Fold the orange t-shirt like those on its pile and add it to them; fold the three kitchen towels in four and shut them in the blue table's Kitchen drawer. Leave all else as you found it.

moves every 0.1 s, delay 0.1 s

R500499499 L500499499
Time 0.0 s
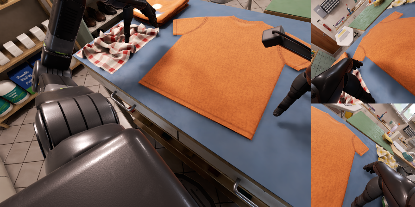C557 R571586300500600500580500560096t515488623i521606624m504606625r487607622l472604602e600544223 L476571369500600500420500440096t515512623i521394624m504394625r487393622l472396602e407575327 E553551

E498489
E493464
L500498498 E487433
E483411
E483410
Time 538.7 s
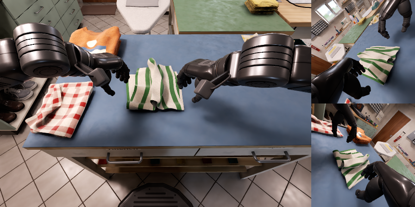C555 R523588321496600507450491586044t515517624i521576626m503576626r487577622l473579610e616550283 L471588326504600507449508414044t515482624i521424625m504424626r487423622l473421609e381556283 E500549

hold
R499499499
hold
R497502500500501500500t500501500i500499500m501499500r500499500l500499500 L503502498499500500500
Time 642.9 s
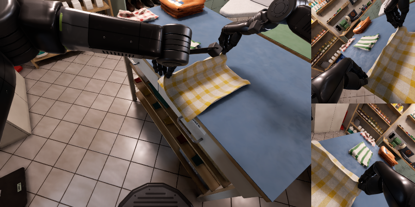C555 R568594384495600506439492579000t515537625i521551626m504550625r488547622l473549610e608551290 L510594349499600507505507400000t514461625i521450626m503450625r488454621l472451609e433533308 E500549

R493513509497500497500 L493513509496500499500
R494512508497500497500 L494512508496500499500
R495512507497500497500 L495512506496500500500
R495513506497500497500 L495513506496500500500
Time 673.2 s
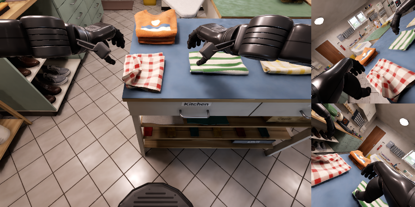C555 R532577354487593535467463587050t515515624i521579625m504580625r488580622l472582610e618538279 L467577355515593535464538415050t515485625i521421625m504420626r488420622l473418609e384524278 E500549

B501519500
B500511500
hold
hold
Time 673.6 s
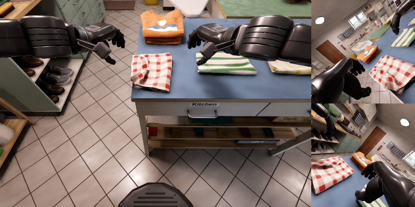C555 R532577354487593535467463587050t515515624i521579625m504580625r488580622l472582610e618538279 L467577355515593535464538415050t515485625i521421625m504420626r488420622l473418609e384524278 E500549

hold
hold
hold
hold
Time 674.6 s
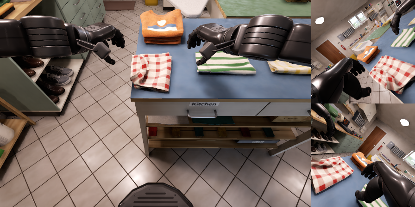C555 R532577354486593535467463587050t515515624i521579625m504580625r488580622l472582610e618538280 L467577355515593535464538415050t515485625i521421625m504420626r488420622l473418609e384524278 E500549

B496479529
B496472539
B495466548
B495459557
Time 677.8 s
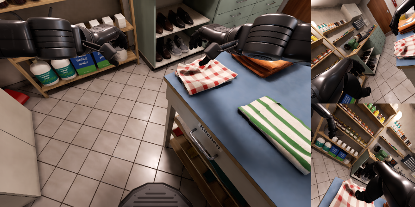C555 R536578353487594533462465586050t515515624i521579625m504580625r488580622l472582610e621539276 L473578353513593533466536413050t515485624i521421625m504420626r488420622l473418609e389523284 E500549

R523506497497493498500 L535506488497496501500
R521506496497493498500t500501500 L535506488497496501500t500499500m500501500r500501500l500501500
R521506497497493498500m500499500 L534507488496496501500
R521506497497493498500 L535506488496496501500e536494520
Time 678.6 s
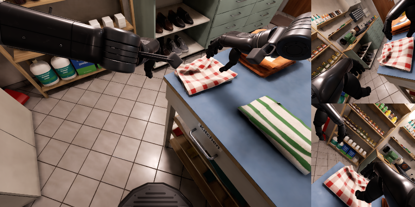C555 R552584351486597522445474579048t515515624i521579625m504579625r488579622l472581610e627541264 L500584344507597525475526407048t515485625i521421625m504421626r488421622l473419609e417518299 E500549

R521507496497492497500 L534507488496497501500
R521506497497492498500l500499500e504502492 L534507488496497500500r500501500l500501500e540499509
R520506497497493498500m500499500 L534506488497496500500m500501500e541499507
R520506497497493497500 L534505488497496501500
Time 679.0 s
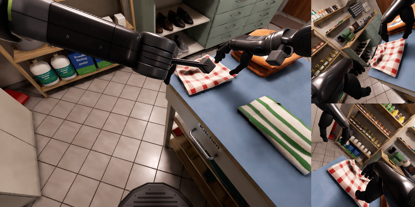C555 R561587350487598517436479574048t515515624i521578625m504579625r488579622l472581610e629542261 L513587339505598520479520404048t515485625i521422625m504421626r488421622l473419609e432518303 E500549

R521507496497493497500 L533506488497496501500
R521506497497493497500t500501500r500499500 L534506488496496501500t500499500i500501500
R520506497497493498500i500499500 L534506488496496501500
R520506497497493498500 L534507488497497501500e536520505
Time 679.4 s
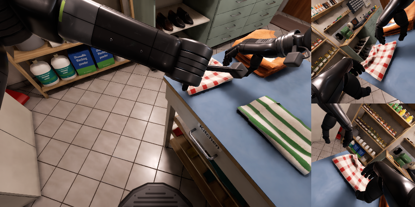C555 R569590349489599512429484569047t515516624i521578625m504578625r488578622l472580610e629544260 L527590335503599515484515402047t515484625i521422625m504422626r488421622l473420609e447521305 E500549

R521506497497493498500e501502498 L534507488497497500500e533532507
R519505497497493497500 L531506489497496500500e531535506
R512504498 L520503493e521524503
L508501496499499500500
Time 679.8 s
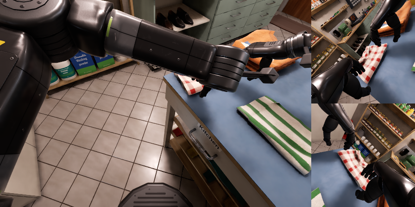C555 R577593347491599507422489562046t515516624i521577625m504578625r488578622l472580610e629545259 L540593330501599511489511401046t515484625i521423625m504422626r488421622l473420609e459532307 E500549

R499498498500500500500 L499498499
R498498498
hold
hold
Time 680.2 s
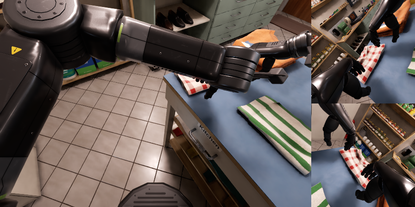C555 R578593347492599507422489562046t515516624i521577625m504578625r488578622l472580610e630545259 L540593330501599510489510401046t515484625i521423625m504422626r488421622l473420609e459532307 E500549

hold
R499499501 L499500501
hold
L498499501
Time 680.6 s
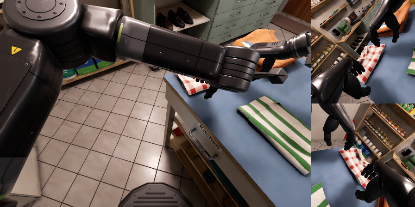C555 R578593348491599506422489562046t515516624i521577625m504578625r488578622l472580610e629545260 L540593330501599510489510401046t515484625i521423625m504422626r488421622l473420609e458532307 E500549

hold
hold
hold
R494505504t500501500r500498500l500498500 L495505505501500500500t500499500i500501500m500501500r500502500l500502500e497511503
R490511510501501500500t500506500i500497500m500498500r500496500l500496500 L492511512t500494499i500503499m500502499r500504500l500504500e492522506
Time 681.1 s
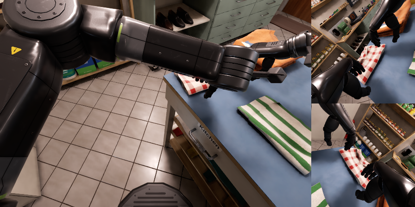C555 R578593348491599506422489562046t515516624i521577625m504578625r488578622l472580610e629545260 L540593331501599510489510401046t515484625i521423625m504422626r488422622l473420609e458533307 E500549

R488515513501502500500t500502500i500498500r500498500l500500499 L489516516501501500500t500498500i500502500m500503500r500502500l500501500e489528507
R489514512t500502500m500499500r500497500l500496500 L490514514t500498500m500501500r500504500l500504500e489529506
R492513507500502501500t500506499i500496500m500497500l500497500 L492513509501501500500t500495499i500503500m500502500e492525504
R495512504501502501500t500499500i500499500m500499500 L495512505t500501500i501500500m499500500e497520502
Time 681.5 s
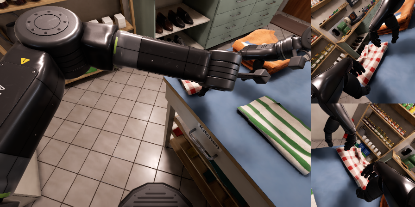C555 R574599353491599507423489563041t515519624i521575625m504576625r488574622l472577609e627546265 L537599336501599511488511401041t515481624i521425625m504424625r488426622l473424609e454544309 E500549

R498511501t500504500i500497500m500498500 L498511502t500496500i500502500m500502500e499517501
R498510500t500499500i500499500m500498500 L499511500t500501500m500502500e500517501
R499510499t500503500i500498500m500499500 L499511499t500497500m500501500e500518501
R498509499t500499500i500499500m500499500 L499510500t500493499i500504500m500502500e500516500
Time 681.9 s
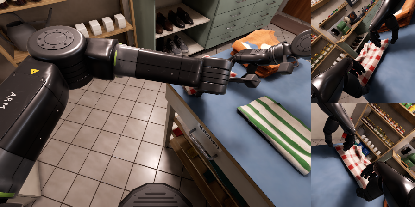C555 R573604354491599508424488564035t515522624i521572625m504573625r488573622l472575609e627548266 L536604338501599512488512401036t515478624i521427625m504426625r488427622l473425609e453551310 E500549

R499509499i500501500m500499500 L499509499t500499500i500501500m500501500r500503500l500503500e500516499
R499508499i500501500 L499508499t500503500r499500500l500499500e500514499
L499505499t500505501r500499500l500499500e501510500
L499502499
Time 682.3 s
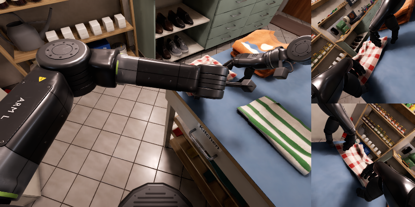C555 R573608354491599508424487564036t515522624i521573625m504572625r488573622l472575609e627549266 L536608338501599512488512401034t515477624i521428625m504428625r487428622l473426609e453556310 E500549

R499500499
hold
hold
R498500500t500501500r500495500l500496500 L499500500t500499500r500505500l500505500
R497500501t500505500i500497500m500499500r500494500l500494500 L500500502t500494499i500503500m500501500r500506500l500506500e501507499
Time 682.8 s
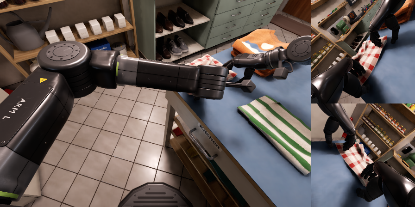C555 R573607354491599508424488564036t515521624i521573625m504572625r488572622l472574609e627548266 L536607338501599512488512401035t515478624i521428625m504428625r488428622l472426609e453556310 E500549

R496500501t501510498i500495499m500497499 L500500503t501490498i500505499m500503499
R496500501r500497500 L499500503
R497500501t501510498i500495499m500496499r500497500l500498500 L499499502t501491498i500505499m500503499r500502500l500502500
R497499501t500503500i500498500m500498500 L499499502t500497500i500502500m500502500r500502500
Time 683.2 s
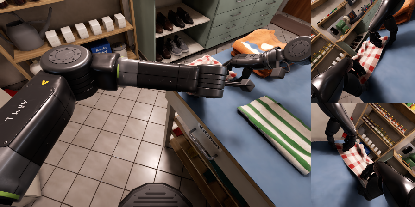C555 R572608354491599508424488564022t516531622i521568624m504569624r488567622l472569609e626549267 L536608339501599512488512401021t516468622i521433624m504431624r488433622l472431609e453558310 E500549

R496498501t500504500i500496500m500498500l500498500 L500499503t499503502i500501501m500503501r500505500l500504500
R496498502t499496502i500499501m500498501r500495500l500495500 L500499503t499503502i500501501m500505501r500505500l500505500
R496498502t499498502i500498501m500493501r500495500l500494500 L500499503t499500502i500502501m500509501r500505500l500505500
R496499502t499499502i500496501m500495501r500494500l500494500 L499499503i500504500m500506500r500505500l500505500
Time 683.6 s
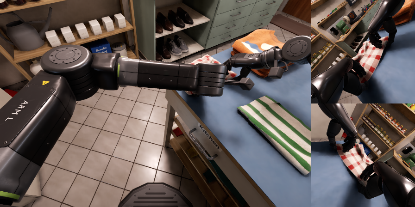C555 R571608356491599508424488564018t516531624i521565625m504565625r488562622l472564610e625549268 L537608341501599512488512401019t515469624i521436625m504436625r488439622l472437609e453558310 E500549

R496500502t499502500m500496500r500496500l500496500 L499500503t500496500i500505500m500505500r500504500l500504500
R496500502t500505500i500494500m500495500r500494500l500495500 L499501503t500493499i500505500m500506500r500505500l500506500
Rt500506500i500494500m500495500r500494500l501494500 L499501503t500493499i500505500r500505500l500506500
R498500500i500494500m500495500r500494499l501494500 Li500505500m500505500r500506500l500506500
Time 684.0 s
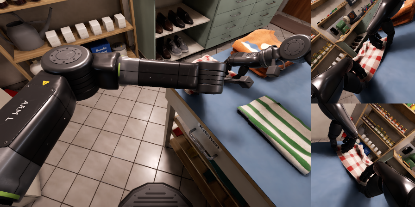C555 R570608357491599508424488564009t515534625i521559626m504559625r488555622l472557610e625549270 L537608342501599512488512401009t516466625i521441625m504442626r488444622l472443609e453558310 E500549

Rt500505500i500494500m500495500r500494499l500494500 Lt499494500i500505500m500506500r500506500l500506500
Rt500506500i500493500m500495500r500494500l500494500 Lt499494500i500505500m500506500r500506500l500506500
Rt500507499i500492499m500495500 L499501499t499493499i500506499m500501499r500505500
Rt500509499i500492498m500494500r500497500 Lt499491499i500506499
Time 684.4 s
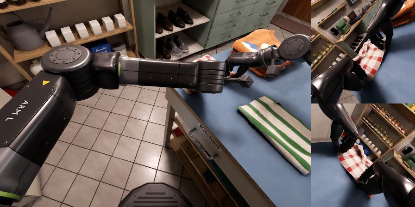C555 R570608357491599508424487564002t516537626i521554627m504554626r488548622l472550610e625549270 L537608343501599512488512401001t516462625i521447625m504446626r488452622l472450610e453558310 E500549

R499501499t499505499i500496499m500494500 Li500505499
Ri499496499m500496499 Lt499492499i500504499
Rt500511496i499493497 Lt499495498i500501500m500502500
Rt501517494i499490496m500497497 Lt500491496i500504498m501503499
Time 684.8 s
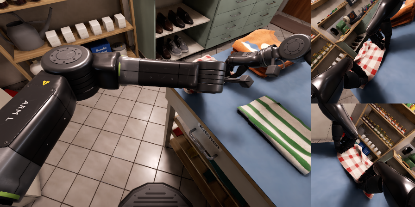C555 R570608357490599508424487564000t515537626i521552626m504550626r488547622l472549610e625549270 L537608342501599512488512401000t515458626i521449626m504444625r488453622l472451609e453558310 E500549

Rt501520493i499489495m500496497 Lt501486494i499507497m501505498
Ri499489496 Lt501484494i499508497
hold
Lt503488496
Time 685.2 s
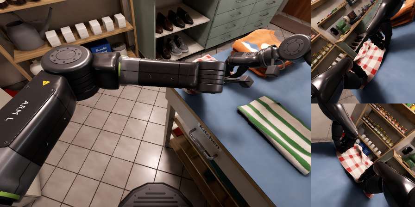C555 R570608357491599508424487564000t516538625i522552626m504550625r488547622l472549610e625549270 L537608342501599512488512401000t513454624i521448626m504447624r488453622l472451609e453558310 E500549

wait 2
R501501498t500516494i498490496m501497498r500501500 L499500498t503491496i499507497r500499500l500499500
R502501496t500511497i498494498m500499500r500503500l500503500 L499500496t503497498i500503498m500501500r500497500l500497500
R503500495t499500498i499507500m500507500r500510501l499507500 L499500495t502508500i500494500m500495501r499487501l500491500
R503500495t499501499i499502500m500503500r500506500l500506500 L499500494t502507501i500497500m500498501r500493500l501494500
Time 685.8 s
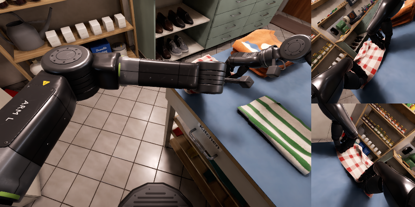C555 R571608356490599508424487564000t515539625i521554627m504552625r488551622l472552610e625549269 L537608342501599512488512401000t514456623i521447625m504446625r487449622l472447609e453558310 E500549

R503500495t500495499i499507498m500509500r500510500l500507500 L499500495t502513501i500491500m499493500r500493500l500492500
R503499496t500497500i499502499m500504501r500503499 L499499495t501509501i500495499m499496500
R502499497t500493499i499507497m500510500r500507500l500508500 L499499496t500513500i500490499m499490500r500492499l499491500
R501498497t500497500i500504498m500507500r500503500l500505500 L499498496t500504500i500494500m500494501r500495499l500495500
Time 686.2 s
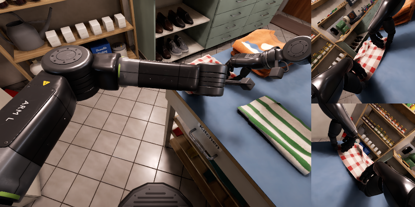C555 R572608355491599508424488564009t515535624i520560625m504559625r488559621l472560610e626549267 L537608340501599512488512401014t515468624i521439625m504439625r487441622l472439609e453558310 E500549

R501498497t500493500i500507500m501512500r500508500l501507500 L498498496t500505500i500493500m500489500r500492500l501492500
Ri501503502m500507501r500505500l500505500 L498497496t500502500i500497500m500496500
R500497499t500492500i501506501m500505500r500508500l500508500 L497497497t500505500i500496500m500496500r500493500l500493500
R500497499t500495500i500503500m499500500r500504500l500505500 L498497497r500496500l500496500
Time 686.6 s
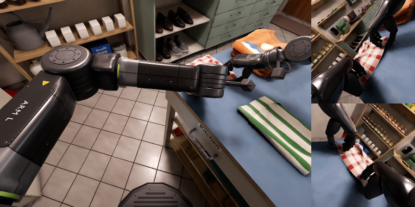C555 R572608354491599508424488564024t515528624i521566625m504569625r488566622l473568610e626549267 L537607339501599512488512401026t515473624i521432625m504431625r487433622l473431609e453558310 E500549

R500496499499501499500t500493500i500506500m500503500r500506500l500507500 L497497498500501500500t500504500i500497500m500498500r500496500l500497500
R500495500t500497500i500503500m500501500r500503500l500503500 L497495498499502500500t500503500m500498500r500497500l500497500
R499493501498501498500t500494500i500506500m500505500r500506500l500506500 L496494498498503500500
R499492501498502498500t500497500i500503500m500502500r500503500l500503500 L496493497497503500500t500502500i500498500m500498500r500498500l500498500
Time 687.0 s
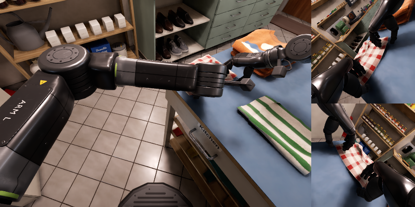C555 R573606354492599507425489565034t515522624i521572625m504572625r487572622l473574610e626548267 L536606338501599510486511402033t515477624i521429625m504429625r487428622l473426609e451557310 E500549

R499492501498502498500t500494500i500506500m500506500r500506500l500506500 L495494498497503500500
R498494500499502498500t500497500i500502500m500503500r500502500l500502500 L495495498497502500500r500499500l500499500
R498496501498502497500t500495500i500505500m500505500r500505500l500505499 L495497499497503501500t500501500
R498498501498502497500t500497500i500502500m500502500r500502500l500502499 L496498499496503501500r500499500l500499500
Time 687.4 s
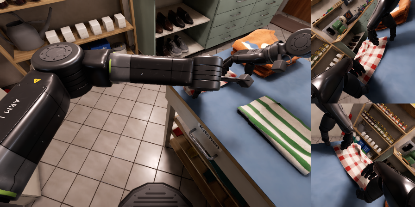C555 R573604355495600504426493567045t515517624i521577625m504577625r487577622l472579610e625546268 L534605338501600506482506402036t515478624i521428625m504428625r487427622l473425609e449557310 E500549

R498499502497503497500t500495500i500505500m500504500r500505500l500505500 L495499500496503501500
R498499501497503497500t500498500i500502500m500502500r500502500l500502500 L495499500496503501500t500501500i500499500m500499500
R497499501497502496500t500496500i500504500m500505500r500504500l500503500 L495499499496504501500
R498499500497502497500r500503500l500502500 L497499499496503500500
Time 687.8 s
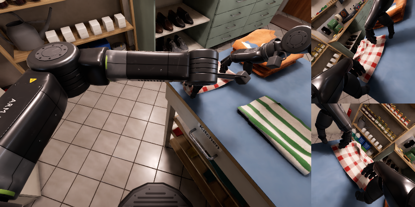C555 R573605356499600500429499570052t515513624i521581625m504581625r487581622l472583609e624545271 L533605338499600501477501403037t515479624i521427625m503427625r487426622l473425609e447556310 E500549

R498500500 L498500499498502500500
R499501499500501499500l500501500 L499501499499501500500
R499503499 L499503499
R499504499 L499504499
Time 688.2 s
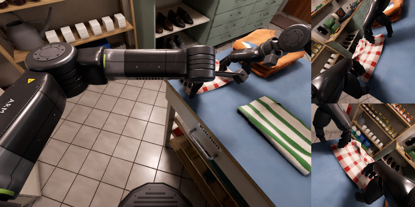C555 R572606356501600499430501571057t515511624i521583625m504584625r487584622l472586609e623544272 L533605337499600498475498403038t515479624i521427625m503427625r487426622l473425609e446557310 E500549

R499505499 L499506499
R499506499e499498501 L499506499
Re499498501
hold
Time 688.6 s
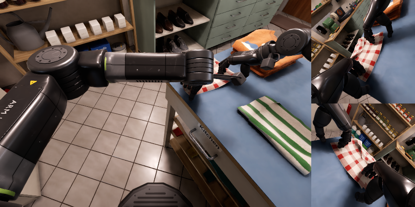C555 R572608356501600499430501571057t515511624i521583625m504584625r487584622l472586609e623544272 L533608338500600498476498403038t515479624i521427625m503427625r487426622l473425609e446558310 E500549

Lm501500500
R499500499 Li500500501
hold
R496500497 L496500498m500500501
R491500495 L491500495
R488500493 L487501493
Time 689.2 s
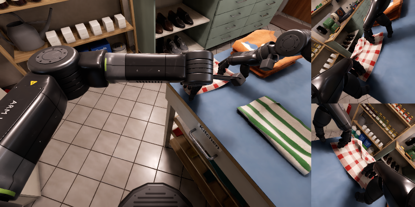C555 R572608356501600500430501571057t515511624i521583625m504583625r487584622l472586609e623545272 L532608338500600499475499403038t515479624i521427626m504427625r487426622l473425609e445559311 E500549

R486500492m501500501 L486501493i499500500e489498501
R487500492 L487501493
R488500493i500501501 L488501493
R490500494499500500500 L489501494
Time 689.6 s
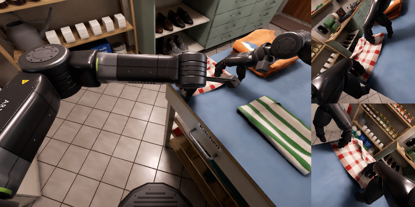C555 R567608353501600500430501571057t515511624i521583625m504582625r487584622l472586609e623544272 L528607335500600499475499403038t515479624i521426626m504426626r487426622l473425609e441557311 E500549

R490500495 L490501495
R492500495i500500499 L491502495503500500500
R493501495m500502500 L492503494510500498500i500501499m500500499
R494501496 L493505493516499497500
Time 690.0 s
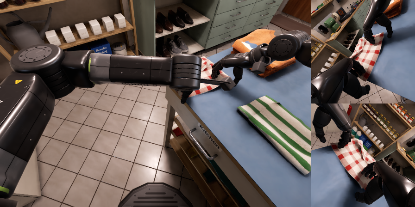C555 R565607352501600499430501571057t515511624i521583625m504582625r487584622l472586609e623543272 L525608334500600502475502403038t515479624i521426626m504426626r487426622l473425609e437558310 E500549

R494500496 L493506493518499496500
R495500496 L495506494518500495500
R496500497 L495506495518500495500e497508499
R496500497m501502501 L495506495518500495500e500507499
